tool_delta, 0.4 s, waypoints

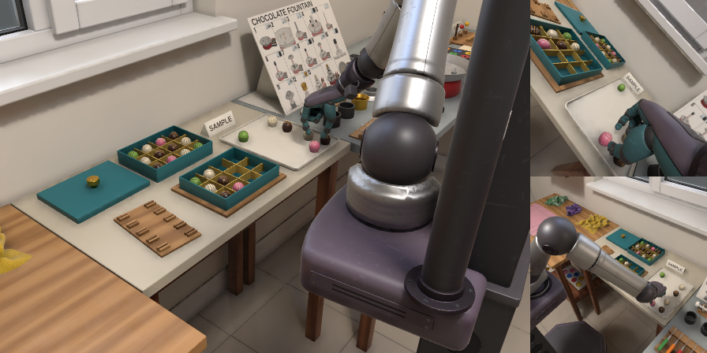R 141 609 1220, -3 100 7, -94 -5 34, 13, tips 15 27 125, 15 66 126, 6 44 74, -10 40 66, -21 39 59. Camera 1430, 1 52 85, 100 -2 0

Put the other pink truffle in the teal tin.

R501501508500500500502t500498500i500502500m500500500r500500499l500500500
